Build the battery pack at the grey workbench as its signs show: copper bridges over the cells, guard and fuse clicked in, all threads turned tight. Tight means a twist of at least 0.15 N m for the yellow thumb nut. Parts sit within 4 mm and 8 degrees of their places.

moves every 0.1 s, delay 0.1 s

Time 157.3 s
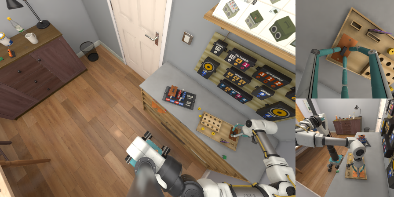C567 R677761279500600500414500551033t500478700i520511700m480511699e634655203

Rt500503500i497498500m502499500
Rt500506500i495497500m504498500
Ri495497500m504498500
Rt500506500i495497500m504498500
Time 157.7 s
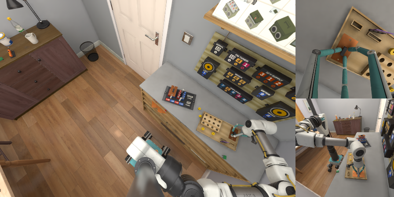C567 R677761279500600500414500551023t500483700i515509700m483510699e634655203

Rt500506500i495497500m504498500
Rt500501500i495497500m504498500
Ri500499499m504497500
Rm505497500
Rm505497499
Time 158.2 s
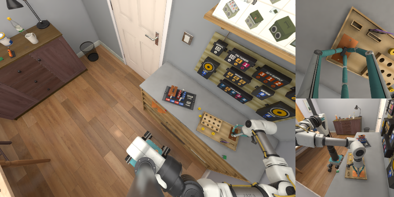C567 R677761279500600500414500551018t500484700i513508699m489508700e634655203

Rm505496499
Rm505496499
hold
Rm505496499
Rt500501499m505496499
Rm506496499
Ri500501500m506495499
Rt500503499i499500500m503497498
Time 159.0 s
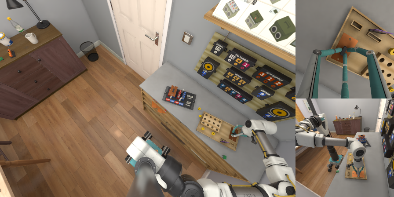C567 R677761279500600500414500551015t500482700i513507699m493505701e634655203

Rt500508498i493496498m508494496
Rt500513496i486492495m515490493
Rt500515494i485491493m518488491
R498498500t500515495i489492495m515487492
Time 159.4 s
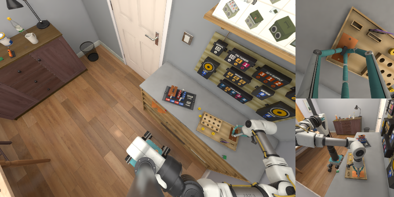C567 R677761279500600500414500551008t500484699i507505698m496506699e634655203

Rt500515495
Rm514486493
hold
hold
R498492500m513485492
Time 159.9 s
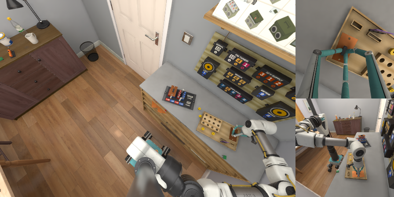C567 R677761279500600500414500551008t500484699i507505697m497506699e634655203

R498485500
R498475500
R498465500
R498451501i490492496m512484492
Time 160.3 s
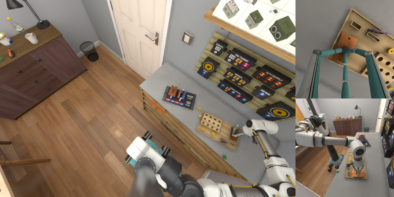C567 R677758279500600500414500551007t500484699i507505697m497506699e634654202

R494441503e497479493
R481443514500499500500e498478501
R466454527e498479510
R452470539m512483492
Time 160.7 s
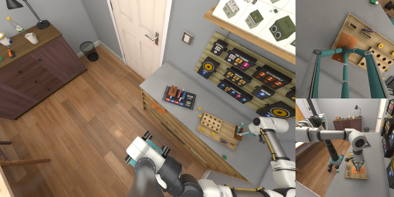C567 R674740281500600500414500551007t500484699i507505698m497505699e633646200

R445482546500499500500
R442490549500498500500
R441493550e498493535
R440495550i491492496m511483492e497493541
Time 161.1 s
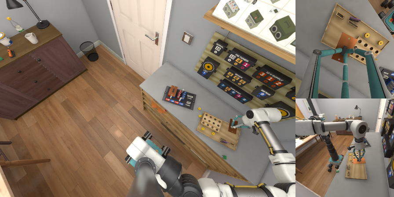C567 R658735295501600500413501549007t500484699i507504698m497505699e633643209

R440495550500499501500e495492543
R440495549e493492544
R440496549500499501500e491493545
R440496550
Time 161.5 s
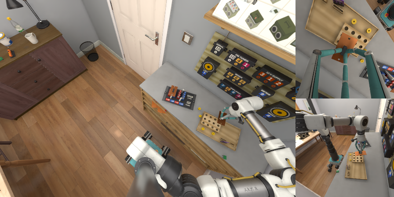C567 R642734309500600500413500549007t500484699i507504698m497505699e632641220

R440495550501498500500
R440495550i492492496m511482492e485499550
R440496549e482498550
R439496550501499501500e478497553
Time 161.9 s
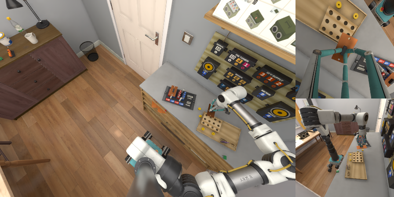C567 R622733326500600500412500547007t500483699i507504698m497504699e627639239

R439496549
R440495550500498500500i493493497m510482493
R440495549
R440495550e465503553
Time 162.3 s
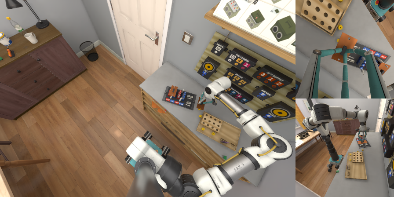C567 R603732342500600500411500546007t500483699i507504698m497504699e618638256

R440497549501499500500e463505552
R441500548501499500500e460506550
R445504545e460510546
R455511536501499500500e466514539
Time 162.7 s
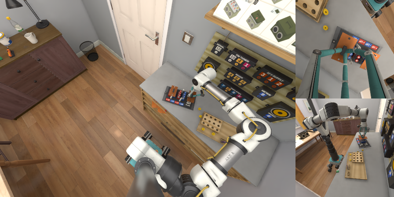C567 R586732357500600500411500545007t500483699i507504698m497504699e607640272

R468516526e475516529
R481514514501499500500e486512516
hold
R496502502
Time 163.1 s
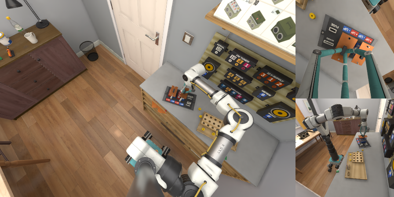C567 R577736365500600500410500544007t500483699i507504698m497504699e601643278

hold
hold
Ri494492497
hold
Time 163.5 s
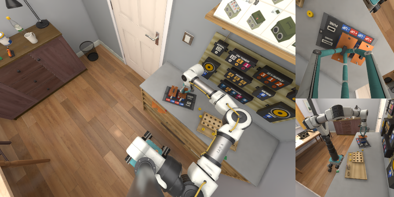C567 R576737366500600501410499544007t500483699i507504698m497504699e601644278

R498502500499499499500
R497505500499497499500
R497508500
R498508500499498499500
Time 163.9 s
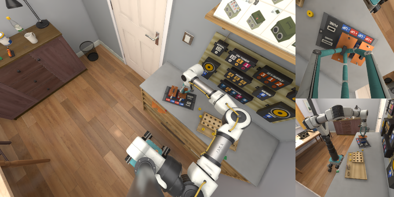C567 R576738366500600500409500542007t500483699i508503698m497504699e600645279

R499509499
R499510499
R498510499
R498509500
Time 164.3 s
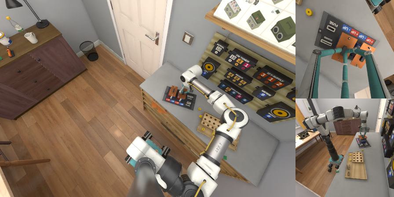C567 R576742366501600499409501541007t500483699i508503698m497504699e599647280

R498506500
R499503500
hold
hold
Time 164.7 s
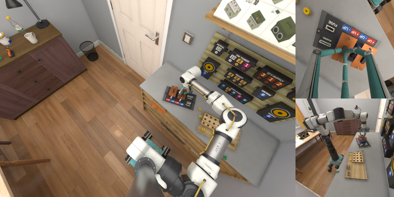C567 R576744366501600499409501541007t500483699i508503698m497504699e599648280

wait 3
R499500499
hold
hold
Rt500508498i497496499m505491497
Rt500499500i500499500m500499500
Ri501500500m499500500
Rt500499500i502501500m499500500
Rt500499500i502501500m498500500
R499500500t500498500i503501500m497501500
Rt500494500i508504501m489504500
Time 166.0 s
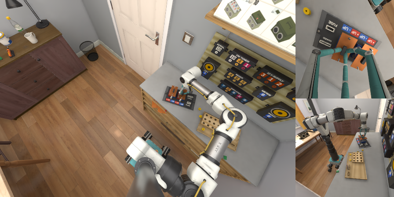C567 R576744366501600499409501541012t500481700i509505698m495506700e600648280

Rt500495500i508504501m484506500
Rt500499500i506504501m484506500
Rt500503500m488505500
R498492499500501500500t500505500i497499500m502499500
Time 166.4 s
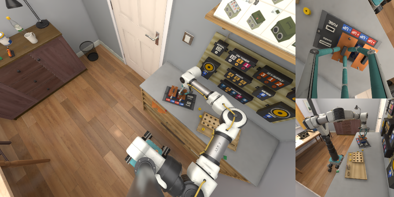C567 R576745366501600499409501541031t500476700i517509699m481511699e600648280

R499480498500502500500t500505500m504498500
R506471489500506500500t500501500i500501500
R518469473500512500500t500506499i495497499m504498499e522475476
R530476457500517500500t500502500i499499500m501499500e534473461
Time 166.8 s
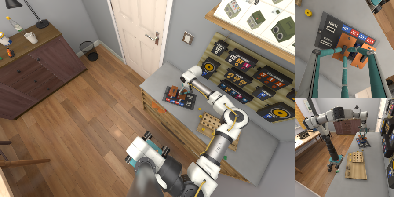C567 R576740365501600499410501543026t500481700i515509699m481511699e601646279

R538485447500520500500m503498500
R542493441500521500500t500501500i499500500m501500500
R543497439500522500500t500507498i492495498m508496498
R544500438500522500500t500501500i501500500m500501500e537491442
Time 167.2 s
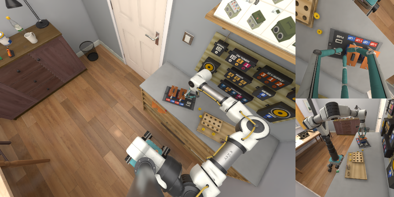C567 R589734348501600500422501562019t500485699i513507699m484509699e616637260

R543501438500522500500t500497501i503502501m500500501e533492441
R543501439500522500500e530495439
R543501439499522500500e527497437
R543501438499523500500e523499438
